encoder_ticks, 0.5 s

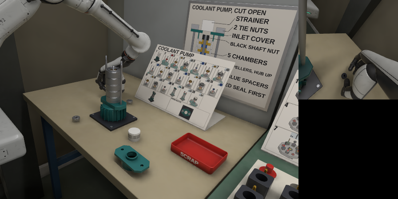R joints 3 45 78 6 93 -156, 635 75 39, 0 -1 -100, -37 93 -1, 18, tips 24 39 154, 24 94 156, 9 62 106, -14 57 94, -30 55 85. Torso joints 437. Base. Camera 46 -711 457, 68 61 -41, 69 -72 7
2087,2560,2931,2113,3101,270,18,24,39,154,24,94,156,9,62,106,-14,57,94,-30,55,85,437,0,0,2048

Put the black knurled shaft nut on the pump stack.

2083,2579,2942,2138,3071,265,18,24,38,155,25,95,156,9,62,106,-14,57,93,-29,55,85,437,0,0,2048
